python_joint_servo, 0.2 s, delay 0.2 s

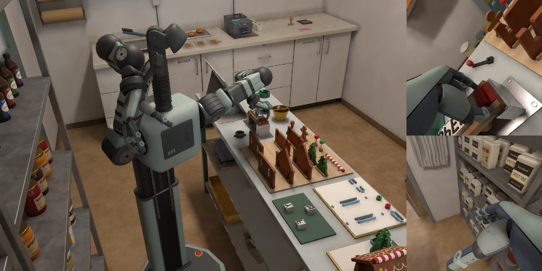R joints 166 -19 -65 66 -75 -47 123, 482 -285 624, 60 29 -74, 26 -95 -16, 81, tips 13 -10 103, 18 89 104, 3 90 105, -11 90 102. L joints 148 74 -123 94 -77 24 -20, -45 666 85, -1 1 -100, -40 -92 0, 25, tips 12 -14 105, 13 -66 105, 5 -37 55, -8 -34 50. Torso joints 821. Base. Camera 1103 -620 1048, -68 52 -53, 63 77 -6
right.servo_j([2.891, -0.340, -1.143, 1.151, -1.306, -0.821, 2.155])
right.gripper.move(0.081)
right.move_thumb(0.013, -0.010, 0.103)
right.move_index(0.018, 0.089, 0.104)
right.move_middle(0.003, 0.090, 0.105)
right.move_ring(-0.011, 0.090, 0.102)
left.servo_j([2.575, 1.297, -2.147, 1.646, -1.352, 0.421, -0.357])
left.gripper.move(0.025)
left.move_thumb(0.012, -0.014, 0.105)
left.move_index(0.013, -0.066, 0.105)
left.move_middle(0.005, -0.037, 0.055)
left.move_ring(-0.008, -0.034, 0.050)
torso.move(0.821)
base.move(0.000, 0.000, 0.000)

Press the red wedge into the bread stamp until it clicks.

right.servo_j([2.891, -0.340, -1.144, 1.152, -1.306, -0.820, 2.154])
left.servo_j([2.575, 1.300, -2.141, 1.646, -1.347, 0.423, -0.358])
left.gripper.move(0.010)
left.move_thumb(0.013, -0.028, 0.102)
left.move_index(0.014, -0.052, 0.103)
left.move_middle(0.005, -0.038, 0.053)
left.move_ring(-0.008, -0.035, 0.048)
